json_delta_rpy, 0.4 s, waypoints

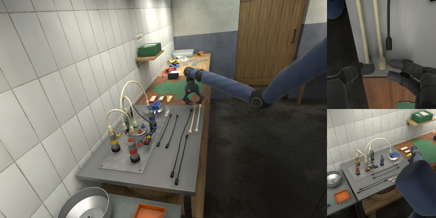R 527 -952 43, -12 1 -99, 85 -52 -10, 27, tips 0 -25 158, 15 25 161, -15 25 160. Base. Camera 883 288 701, -8 -88 -47, -98 15 -12

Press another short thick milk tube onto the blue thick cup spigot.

{"arm": {"position": {"x": -0.4, "y": 0.0, "z": -2.3}, "rotation": {"roll": 1.4, "pitch": 0.3, "yaw": 1.1}, "thumb": {"thumb_x": 0.0, "thumb_y": -0.1, "thumb_z": 0.0}, "index": {"index_x": 0.0, "index_y": 0.1, "index_z": -0.1}, "middle": {"middle_x": 0.0, "middle_y": -0.7, "middle_z": -0.2}}}
